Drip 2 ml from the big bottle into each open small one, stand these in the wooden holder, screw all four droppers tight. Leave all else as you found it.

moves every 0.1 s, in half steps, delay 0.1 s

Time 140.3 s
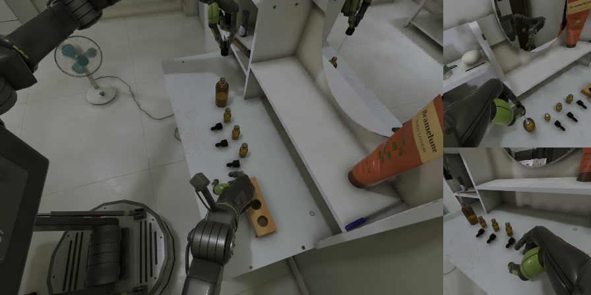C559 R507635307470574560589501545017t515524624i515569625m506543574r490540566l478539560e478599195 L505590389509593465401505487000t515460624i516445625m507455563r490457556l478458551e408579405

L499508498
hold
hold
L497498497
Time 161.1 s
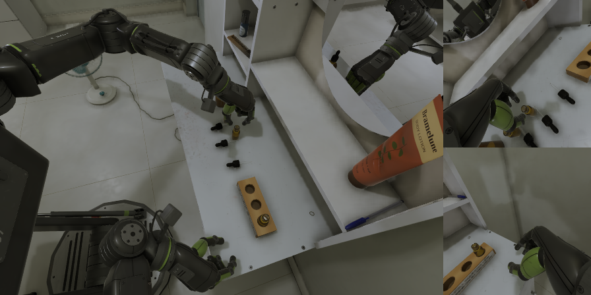C559 R507635264558571539556500417017t515524624i515569625m506543574r490540566l478539560e479593194 L517628352500600500400500496014t515474624i515432625m506456574r490460566l478461559e430588394

hold
hold
L497502499
L497508499
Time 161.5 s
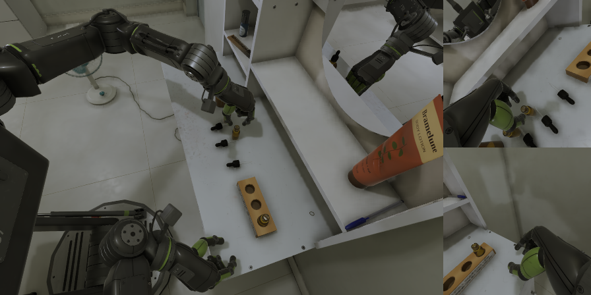C559 R507635264558571539556500417017t515524624i515569625m506543574r490540566l478539560e479593194 L517628351500600500400500496014t515474624i515432625m506456574r490460566l478461559e430589394

L499516498499500498500
L499522498
L498518501
L498512501
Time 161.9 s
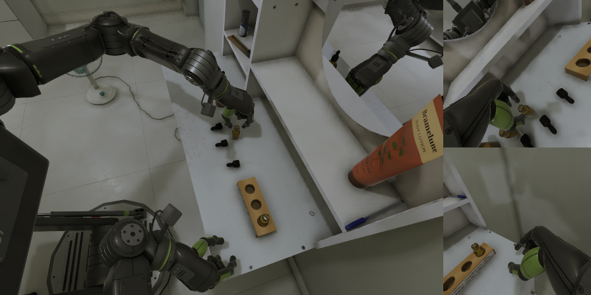C559 R507635264558571539556500417017t515524624i515569625m506543574r490540566l478539560e479593194 L517632351501600500400501496014t515474624i515432625m506456574r490460566l478461559e429591394

hold
L499500498
Lt500496500i500505500
hold
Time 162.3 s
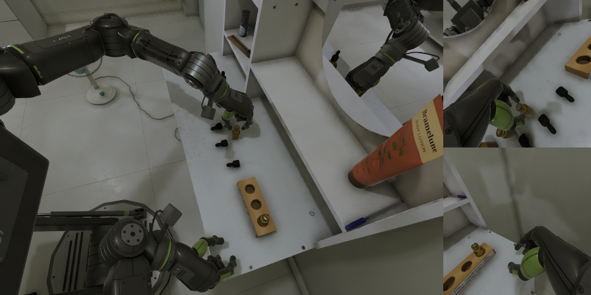C559 R507635264558571539556500417017t515524624i515569625m506543574r490540566l478539560e479593194 L517634352501600500400501496014t515474624i515432625m506456574r490460566l478461559e429591394

Lt500496500i500505500
Lt500496500i500506500
Li500505500
Lt500496500i501506500
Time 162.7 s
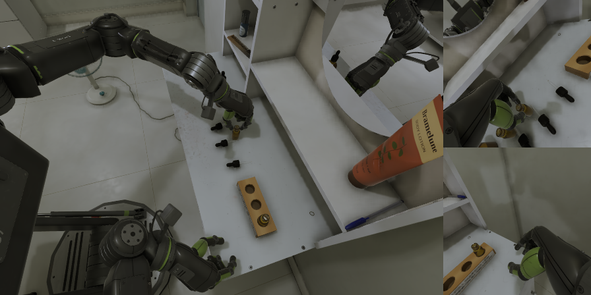C559 R507635264558571539556500417017t515524624i515569625m506543574r490540566l478539560e479593194 L517634352501600500400501496006t515469624i515438626m506456574r490460566l478461559e429591394

Lt500498500i501504499
Lt500493498i501508497m500500498r500499498l501500499
Lt501488496i502512495m500500497r500500497l501500497
Lt502487496m500500497r500500497
